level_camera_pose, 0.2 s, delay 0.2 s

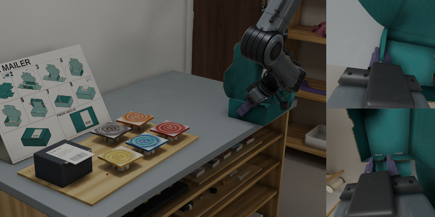R 443 633 1864, 1 94 -33, -81 20 55, 35. L 293 672 1712, -49 79 37, 60 0 80, 12. Base. Camera 1548, 0 36 93, 100 -1 0
R611658716501594467419520555035 L573668678451579537560500580012 B500500500

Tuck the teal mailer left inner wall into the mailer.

R611659716501595467419520555035 L574672678451579537560500580003
